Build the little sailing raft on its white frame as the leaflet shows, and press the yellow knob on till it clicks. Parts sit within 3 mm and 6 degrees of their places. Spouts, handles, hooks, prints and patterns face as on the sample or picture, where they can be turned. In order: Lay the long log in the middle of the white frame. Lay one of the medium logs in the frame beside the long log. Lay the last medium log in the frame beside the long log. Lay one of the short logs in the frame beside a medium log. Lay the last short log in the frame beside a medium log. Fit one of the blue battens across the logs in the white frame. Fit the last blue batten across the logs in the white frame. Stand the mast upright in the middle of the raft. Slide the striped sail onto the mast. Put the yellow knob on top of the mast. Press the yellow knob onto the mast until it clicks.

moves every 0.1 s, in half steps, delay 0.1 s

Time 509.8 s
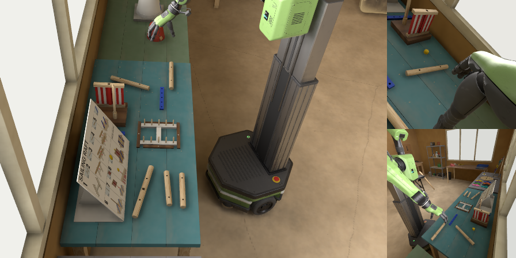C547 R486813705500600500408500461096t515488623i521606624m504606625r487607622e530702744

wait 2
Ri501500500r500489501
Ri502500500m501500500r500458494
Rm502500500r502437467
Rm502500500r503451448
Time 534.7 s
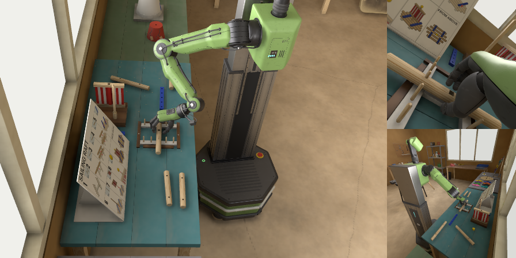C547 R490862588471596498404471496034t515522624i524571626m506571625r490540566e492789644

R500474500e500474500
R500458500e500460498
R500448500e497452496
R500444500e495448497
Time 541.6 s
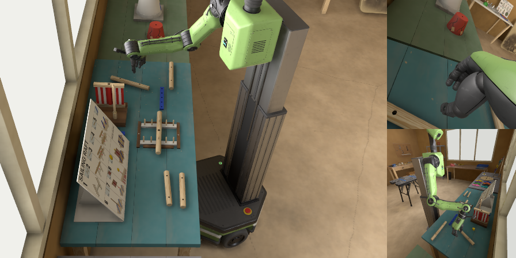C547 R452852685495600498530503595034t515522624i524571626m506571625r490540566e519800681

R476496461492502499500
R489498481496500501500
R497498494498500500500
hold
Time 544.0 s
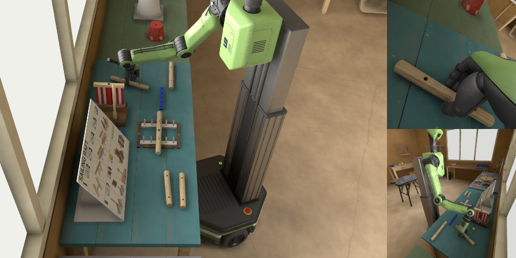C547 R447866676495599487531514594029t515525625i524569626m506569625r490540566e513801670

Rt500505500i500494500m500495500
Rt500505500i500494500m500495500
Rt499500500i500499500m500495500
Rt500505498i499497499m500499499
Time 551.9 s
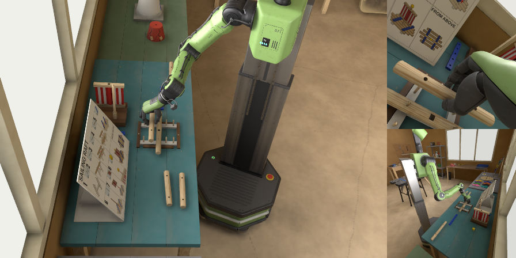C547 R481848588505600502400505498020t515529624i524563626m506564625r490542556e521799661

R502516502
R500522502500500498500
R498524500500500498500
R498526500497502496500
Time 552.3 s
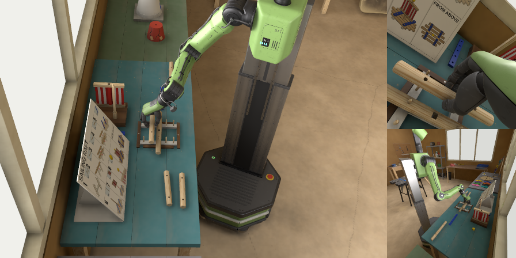C547 R481853588507600501400507498020t515529624i523563625m507563625r490543556e522800660

R500526500
R500526500500500498500
R500524500500500498500
R500522500500500498500
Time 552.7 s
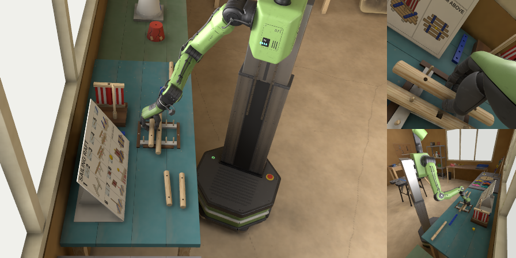C547 R481859588509600500400509498020t515529624i523563625m507563625r490543556e524801660

R500518500500500498500
R500512500
R500508500
hold
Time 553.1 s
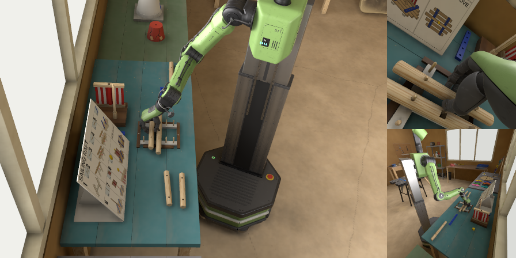C547 R480862588510599500401510498020t515529624i523563625m507563625r490543556e524802659

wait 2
Rt501506499i500496499m499497499
Rt501500500i500499500m500499500
Rt500498500i500501500m500501500
Rt500497500i499502500m500503500
Rt500495500i500504499m500504499
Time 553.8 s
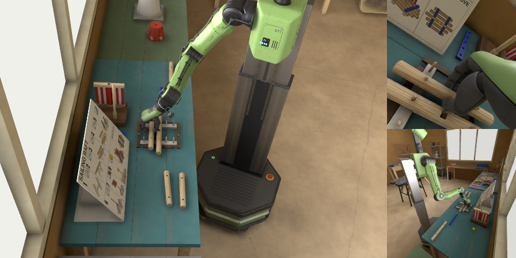C547 R481862588510599500401510498021t515529624i524565626m507565626r490543556e525802659

Ri500503500
Rt500494501i500502500
Rt500493501
R502498502
R502494502t500492501
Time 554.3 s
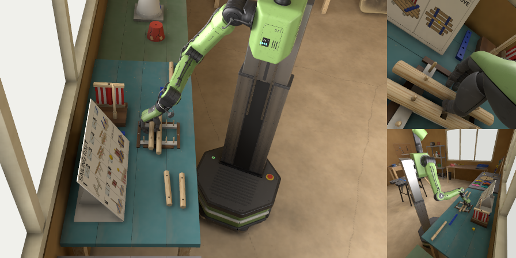C547 R481862588510599500401510498025t515529624i523568626m507569625r490543556e525802659

R502482500500500502500t500491501
R502468498501500504500t500491501
R502452498501498506500t500493501
R501440496499494508500t500501500r500499503
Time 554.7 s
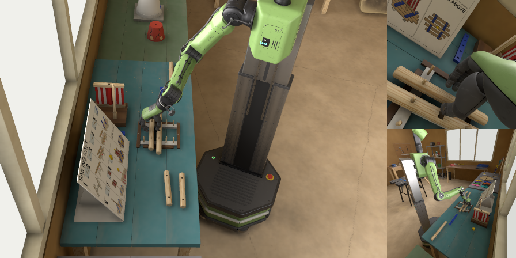C547 R481857587508600500400508498033t515521625i523568626m507569625r490543556e524802660

R503436493497488510500t500505500r500499505
R507440491497480510500r500499505
R511446490498472512500r500499505
R517448490496466513500r500499505
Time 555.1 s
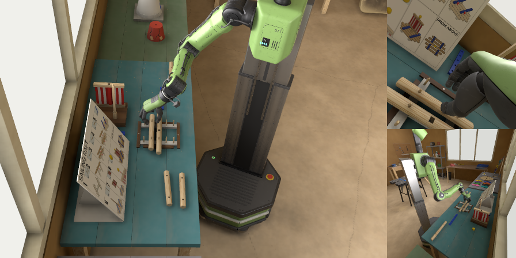C547 R481844586501600499401500486029t515524625i523568626m507569625r490542561e520798663

R520452487496466513500m499500501r500499504
R524454486496466513500
R529454488498466512500t500501500
R533458489497468510500m500499500
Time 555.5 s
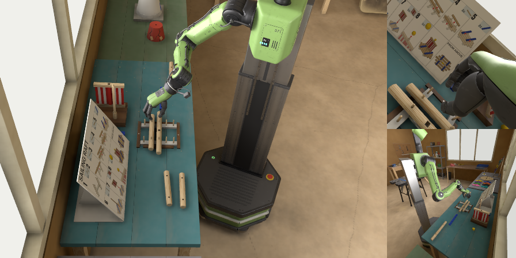C547 R486833583491600495408490461029t515525625i523568626m506569626r490540566e516793670

R531466491497472508500
R521476495497480507500
R514488496498490502500
R506496497
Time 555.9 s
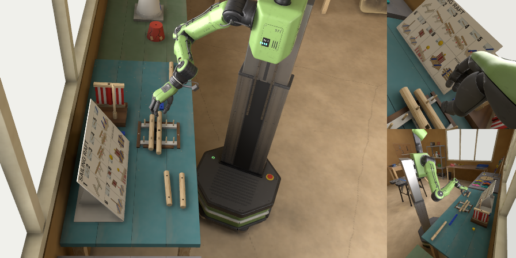C547 R491826582487599491418484446028t515525625i523568626m506568626r490540566e513788674

R502500498500500500500
hold
hold
B500500498
B500500491
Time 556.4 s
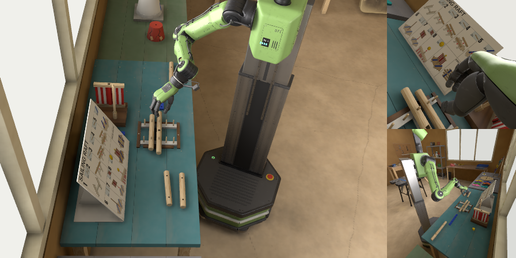C547 R491826581487599491418484445028t515525625i523568626m506568626r490540566e513788674

B500500481
B500500471
R501500504 B500500462
B500500454
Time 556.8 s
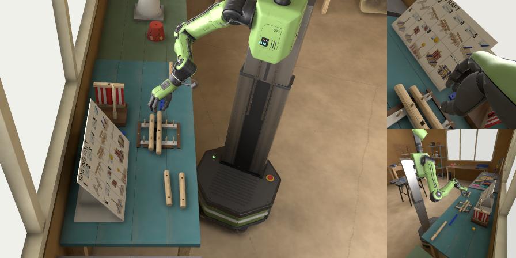C547 R488826587486599492415484449028t515525625i523568626m506568626r490540566e515788679

B500500446
R500498500 B500500439
B500500433
R500500502 B500500429
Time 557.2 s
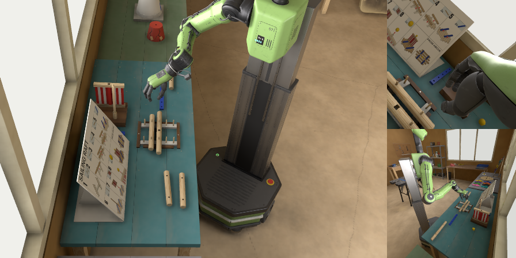C547 R482826607485599494408484464028t515525625i523568626m506568626r490540566e522788694

B500500425
B500500422
B500500420
B500500420
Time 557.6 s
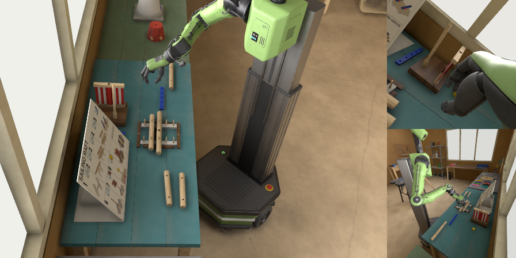C547 R477826637484599498402484485028t515525625i523568626m506568626r490540566e536788712

B500500420
B499500422
B499500425
B500500430
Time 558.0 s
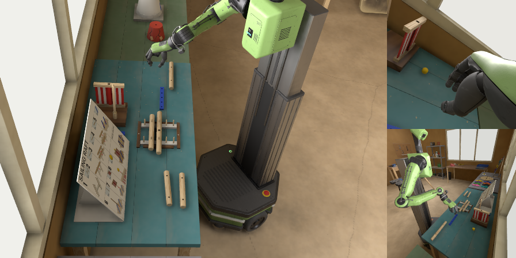C547 R481826669484599501402484509028t515525625i523568626m506568626r490540566e556788727

B500500435
B500500442
B500500449
B500500457
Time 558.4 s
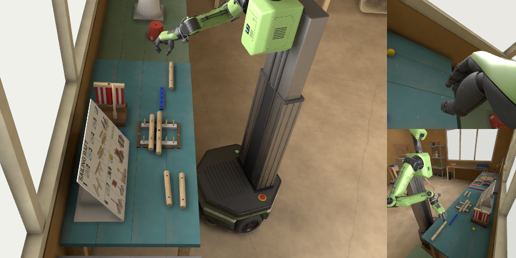C547 R489826694485599504405484529028t515525625i523568626m506568626r490540566e574787736

R498498498 B500500466
B500500475
B500500484
R500500498
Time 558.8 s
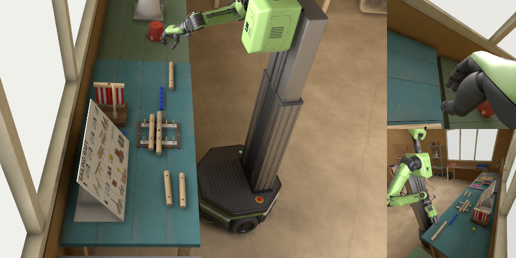C547 R495826707485599506409484539028t515525625i523568626m506568626r490540566e585788739

R500500498
hold
hold
hold
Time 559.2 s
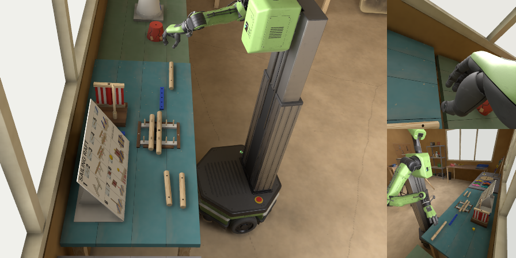C547 R496826708485599506410484540028t515525625i523568626m506568626r490540566e586788739

R499510496500496500500t500497500i500503500m500503500
R501522490500488500500
R502540484500480500500
R503554477498472500500
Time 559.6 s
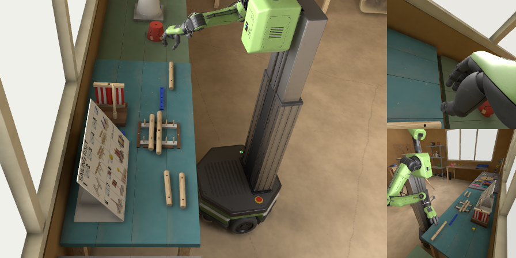C547 R496829706485599505407484534033t515523625i523571626m506571626r490540566e588790738

R506564473498468502500
R512568470501466504500
R516566471501466506500
R520560473499470508500
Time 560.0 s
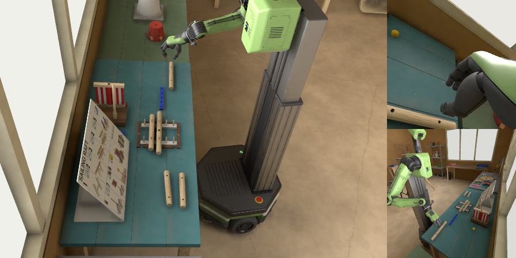C547 R498843700483598502402483511034t515522625i523571626m506571626r490540566e596794732

R517544479499478508500
R512528488501488504500
R507512495500494502500
R504504497
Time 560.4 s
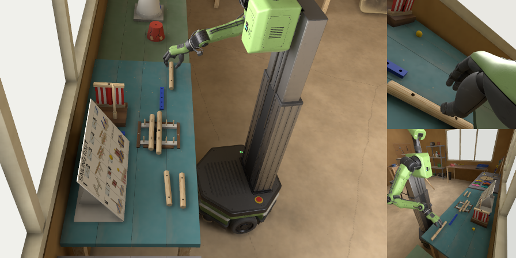C547 R500851697478598499402478497034t515522625i523571626m506571626r490540566e601795728

hold
hold
R500506500
R498514500
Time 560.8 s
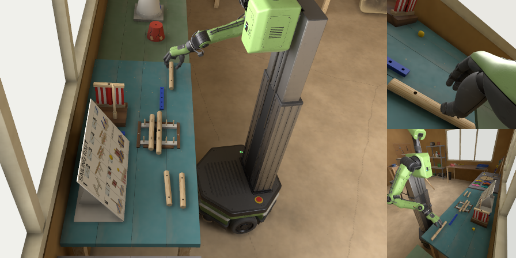C547 R501852696478598499403478496034t515522625i523571626m506571626r490540566e601795728

R498524500
R498530500
R498532500
R498532500
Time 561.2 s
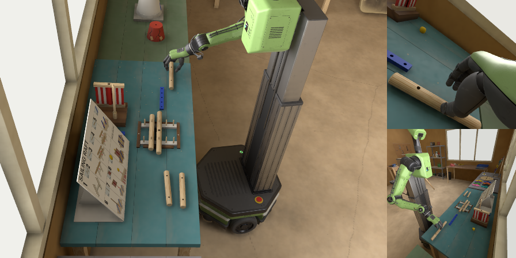C547 R500857697478598499403478496034t515522625i523571626m506571626r490540566e601797725

R500528500
R500524500
R500520500
R500516500
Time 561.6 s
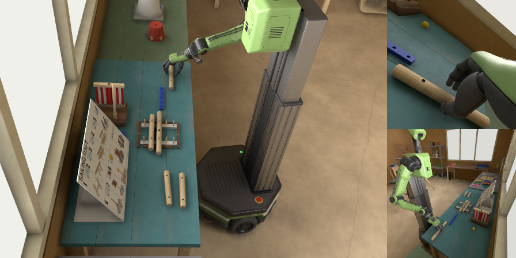C547 R500864697478598499403478496034t515522625i523571626m506571626r490540566e601800721

R500510500
R500506500
hold
hold
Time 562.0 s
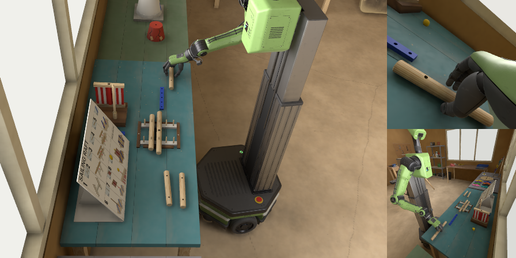C547 R500866697478598499403478496034t515523625i523571626m506571626r490540566e601801720

hold
Rt500507500i500494500m500494500
hold
Rt500506500i500494500m500494500
Rt500505500i500494500m500494500
Rt500501499i500499499m500498499
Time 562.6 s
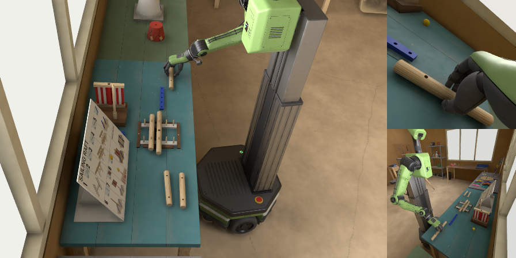C547 R500866697478598499403478496022t515528625i523565626m506565626r490540566e601801720

Rt500507498i500498499m500497498
Rt501512496i499496498m500496497r500500497
Rt501514496i499494499m500494498
Ri499494498r500500497
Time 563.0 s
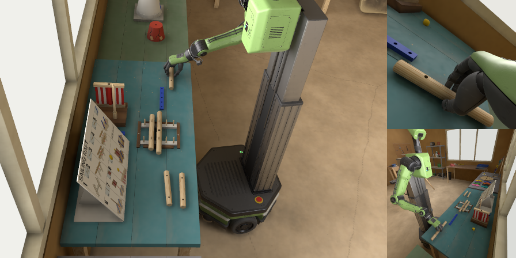C547 R500866697478598499402478496020t515529624i524564625m506564625r490540565e601801720

Rr500500497
hold
Rr500500497
hold
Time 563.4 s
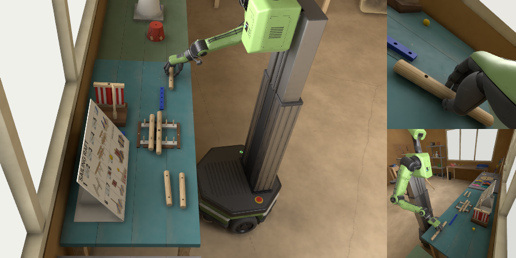C547 R500866697478598499403478496019t516530624i523564625m507564625r490540561e601801720

R500496498r500501497
R500492500
R500480500
R500464500r500501498
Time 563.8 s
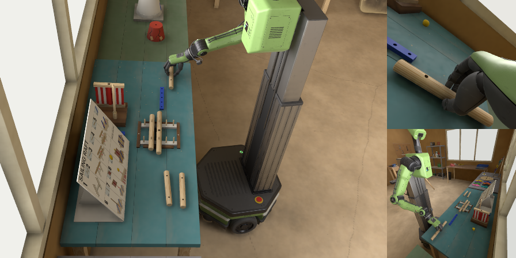C547 R500864697478598499402478496019t516530624i523564625m507564625r490541557e601801720

R503450504500502500500
R508446511499506496500
R514454524499512492500
R518468540498522486500
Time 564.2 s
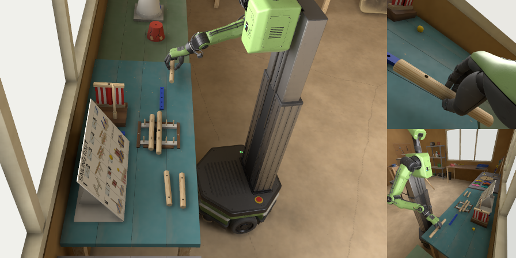C547 R502853700481598499402481501019t516530624i523564625m507564625r490542556e601794730

R522480551498530484500
R524484557498534484500
R524482557500536486500
R522478557503536490500
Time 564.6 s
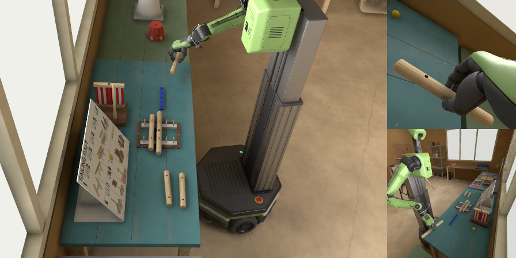C547 R507849710491600501403491522019t516530624i523564625m507564625r490542556e598787739

R520474556503536493500
R518470556505538495500
R516466554508538497500
R515464550508538501500
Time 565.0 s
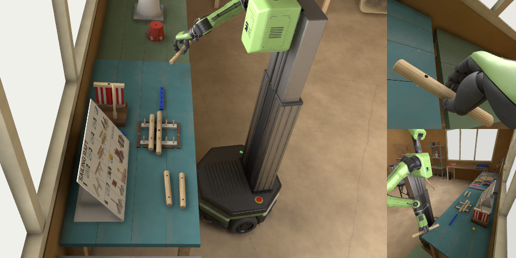C547 R511844723497600505413495548019t516530624i523564625m507564625r490542556e594776749

R513460549509538505500
R511456547511536508500
R508454543512534510500
R506452540512532514500
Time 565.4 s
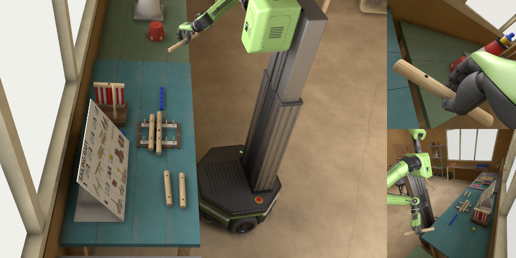C547 R514835733495599513429487570019t516530624i523564625m507564625r490542556e587764755

R505458532510526513500
R503470522508518511500
R502482512505512505500
R501492506
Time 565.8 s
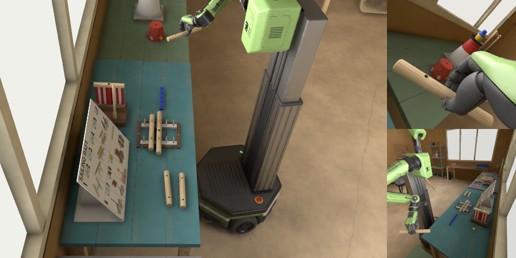C547 R514826740489597521445476580019t516530624i523564625m507564625r490542556e581756759

Rm499493497r500501500
hold
R500498500500500500500
hold
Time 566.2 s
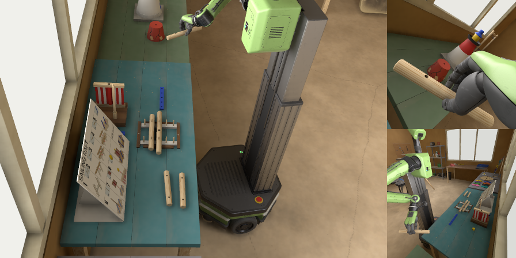C547 R514826740489597522445476580019t516530624i523564625m506564625r490543556e581756759

hold
B500500501
B499500506
B498500513
B497500521
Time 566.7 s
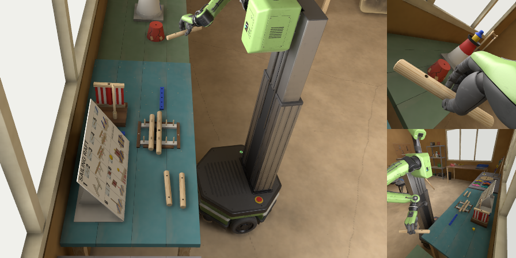C547 R514826740488597522445476580019t516530624i523564625m506564625r490543556e580755759

R500500498 B497500527
B496500534
B495500540
B493500546
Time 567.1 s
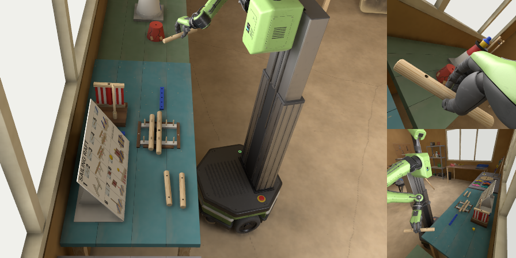C547 R508826732487597520439476575019t516530624i523564625m506564625r490543556e573756757

R500498498 B493500551
B492500557
R500500498500498500500 B492500562
B491499567
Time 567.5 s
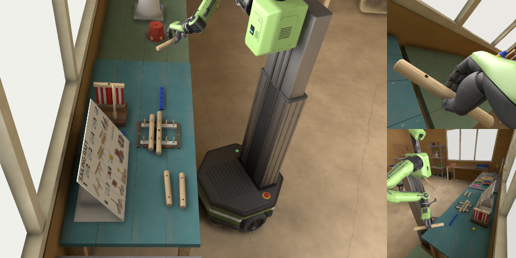C547 R498826717484597518428476565019t516530624i523564625m506564625r490543556e558756750

B491499570
R500498498 B490499573
B490499576
B489499579
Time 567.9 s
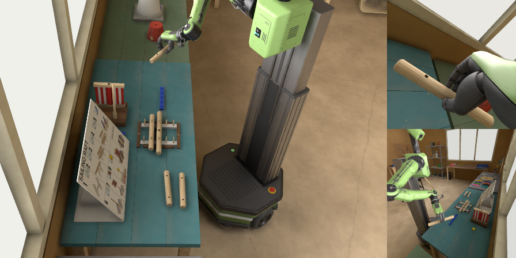C547 R487826689480597514414476545019t516530624i523564625m506564625r490543556e535756734

B489499581
B489499583
B489499584
B489499584
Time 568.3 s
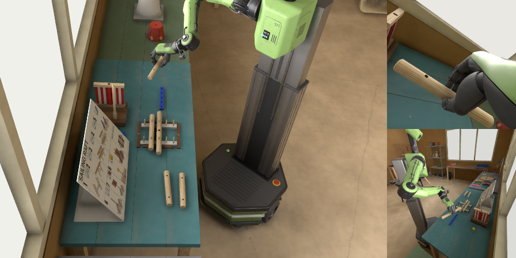C547 R483826663477597509406476525019t516530624i523564625m506564625r490543556e522756720

B489499583
B489499583
B489499581
B489499579
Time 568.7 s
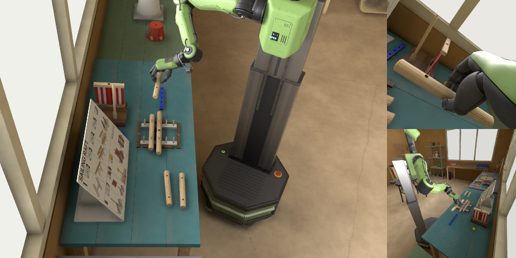C547 R486826632476597503403476501019t516530624i523564625m506564625r490543556e510756697

B489499576
B490499573
B491499570
B492499566
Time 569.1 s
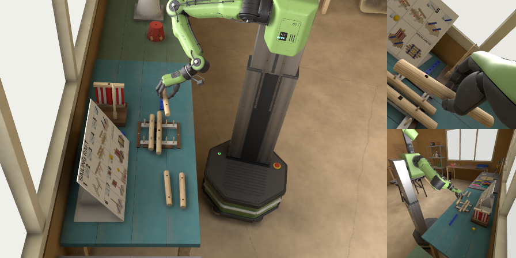C547 R496826605476597497405476478019t516530624i523564625m506564625r490543556e503756674

R500500500 B492499561
B492499556
R500500502t500512497i500495499m500494498 B493499551
B494499545
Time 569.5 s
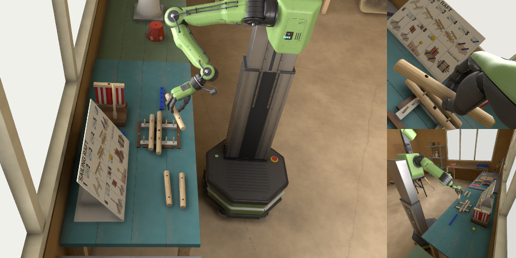C547 R508826585477597493411476461019t516530624i523564625m506564625r490543556e502756654

B495499539
R500500500 B496500533
B497500527
B497500520
